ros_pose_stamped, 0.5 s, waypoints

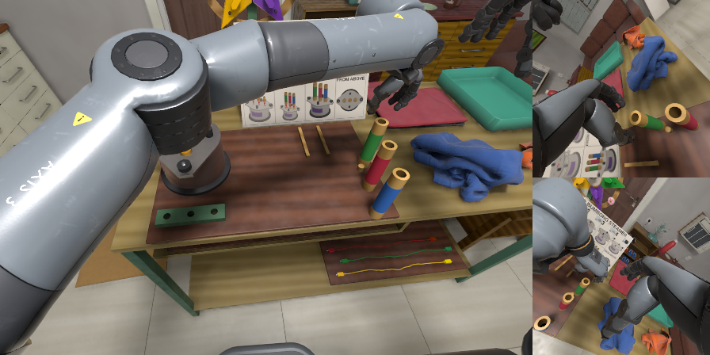R 495 -381 1162, 0 0 -100, 100 0 0, 96, tips 17 -13 122, 29 106 123, 6 107 125, -18 107 121. L 588 -303 1002, 16 7 -98, -33 94 1, 49, tips 16 -14 124, 27 -80 125, 6 -80 124, -16 -80 121. Camera 127 -5 1327, 64 -4 -77, -6 -100 0
right_pose: {position: {x: 0.4947, y: -0.3813, z: 1.1620}, orientation: {x: 0.707, y: 0.707, z: 0.000, w: 0.000}}
right_gripper: {position: 0.0960}
right_thumb: {thumb_x: 0.0168, thumb_y: -0.0127, thumb_z: 0.1219}
right_index: {index_x: 0.0291, index_y: 0.1060, index_z: 0.1235}
right_middle: {middle_x: 0.0056, middle_y: 0.1070, middle_z: 0.1246}
right_ring: {ring_x: -0.0180, ring_y: 0.1068, ring_z: 0.1211}
left_pose: {position: {x: 0.5876, y: -0.3029, z: 1.0021}, orientation: {x: -0.168, y: 0.982, z: 0.020, w: 0.086}}
left_gripper: {position: 0.0490}
left_thumb: {thumb_x: 0.0163, thumb_y: -0.0142, thumb_z: 0.1237}
left_index: {index_x: 0.0265, index_y: -0.0797, index_z: 0.1246}
left_middle: {middle_x: 0.0056, middle_y: -0.0796, middle_z: 0.1243}
left_ring: {ring_x: -0.0155, ring_y: -0.0798, ring_z: 0.1214}

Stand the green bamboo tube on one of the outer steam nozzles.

right_pose: {position: {x: 0.4946, y: -0.3818, z: 1.1617}, orientation: {x: 0.707, y: 0.707, z: 0.000, w: 0.000}}
left_pose: {position: {x: 0.5874, y: -0.3082, z: 0.9889}, orientation: {x: -0.170, y: 0.981, z: 0.019, w: 0.087}}
left_gripper: {position: 0.0491}
left_thumb: {thumb_x: 0.0164, thumb_y: -0.0138, thumb_z: 0.1237}
left_index: {index_x: 0.0265, index_y: -0.0800, index_z: 0.1247}
left_middle: {middle_x: 0.0056, middle_y: -0.0798, middle_z: 0.1243}
left_ring: {ring_x: -0.0154, ring_y: -0.0800, ring_z: 0.1214}
